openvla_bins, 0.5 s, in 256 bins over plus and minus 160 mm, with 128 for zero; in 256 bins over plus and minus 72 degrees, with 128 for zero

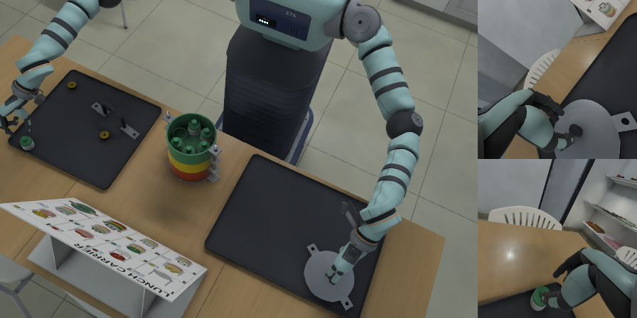R -610 -77 1195, 2 75 66, -96 20 -20, 17, tips 13 19 104, 13 60 106, 5 36 62. L 243 278 1089, -8 49 87, 55 -70 45, 30, tips 13 -18 104, 20 -61 105, 5 -61 105. Base. Camera 1125, 8 -49 -87

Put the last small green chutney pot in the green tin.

126 140 147 128 128 128 20 128 134 128 128 120 128 128 129 129 128 128 128 128 128 128 94 128 128 128 128 128 128 128 128 128 128 128 128
